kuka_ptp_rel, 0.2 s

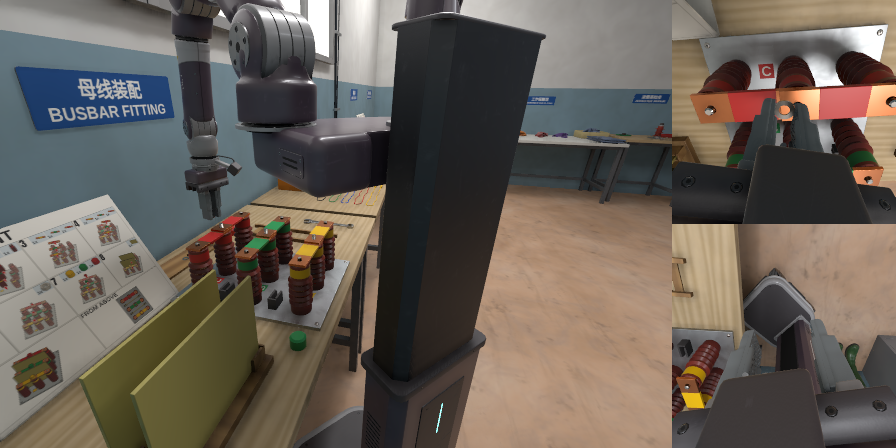R joints 35 28 21 131 -49 -1 48, 267 -332 1131, 1 1 -100, -56 -83 -1, 50. L joints 8 41 35 96 -4 8 22, 405 238 1048, 2 1 -100, 45 -89 0, 18. Torso joints 984. Base. Camera -429 407 1351, 76 -52 -39, -56 -83 1

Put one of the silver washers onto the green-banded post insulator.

R: PTP_REL {A1 0.02, A2 0.54, A3 -1.54, A4 1.00, A5 -0.12, A6 -0.01, A7 0.09}
L: PTP_REL {A1 -7.09, A2 -7.10, A3 8.89, A4 3.71, A5 -4.06, A6 -5.36, A7 11.19}
L: GRIP(14.0)
SET_torso({t1 -1.8})
